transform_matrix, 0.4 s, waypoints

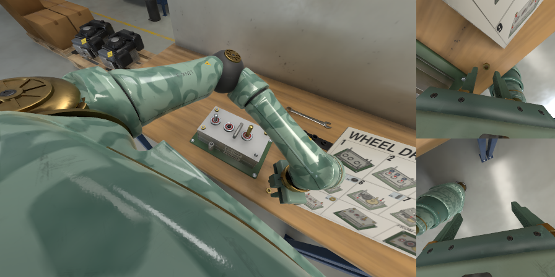R 120 -527 129, 0 -1 -100, 1 -100 1, 110. L 315 -70 51, 0 1 -100, -80 -60 -1, 35. Base. Head 40 60. Camera 106 42 540, 38 32 -87, 64 -77 0
right matrix: 1.000 0.007 -0.001 0.120 0.007 -1.000 -0.008 -0.527 -0.001 0.008 -1.000 0.129; gripper: 0.110
left matrix: 0.602 -0.799 0.003 0.315 -0.799 -0.602 0.007 -0.070 -0.004 -0.007 -1.000 0.051; gripper: 0.035
base: 0.000 0.000 0.000
head: 0.699 1.050

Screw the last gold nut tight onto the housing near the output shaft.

left matrix: 0.717 -0.697 0.004 0.314 -0.697 -0.717 -0.001 -0.072 0.003 -0.002 -1.000 0.013
